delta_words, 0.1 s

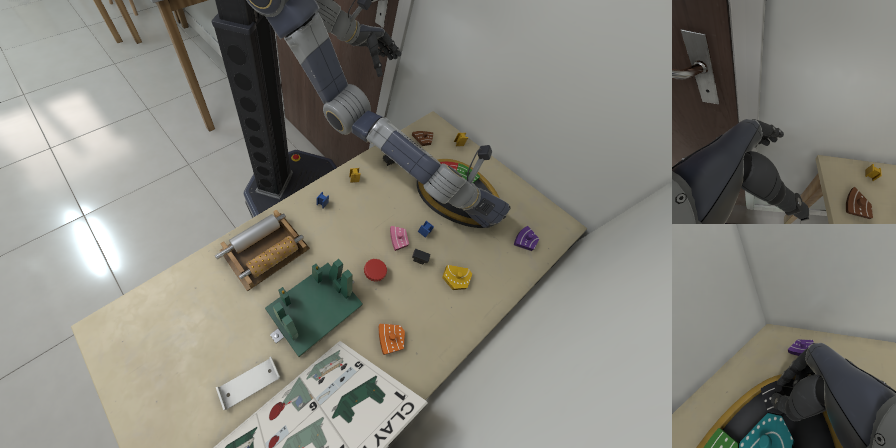R 458 684 471, 46 70 54, 75 0 -66, 5, tips 15 30 125, 16 57 127, 6 44 71, -10 41 63, -21 40 57. L 189 574 901, 61 69 -38, -53 0 -85, 96, tips 15 12 123, 21 -106 124, 4 -106 125, -13 -107 122, -28 -104 102. Base. Camera 1522, 5 87 50, 100 -5 0

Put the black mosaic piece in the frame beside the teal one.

R left 1 up 6 tipaway 0 open 2t501497500i500503499m500500500r500500500l500499500 L right 0t500500500i500500500m500500500 B500500500
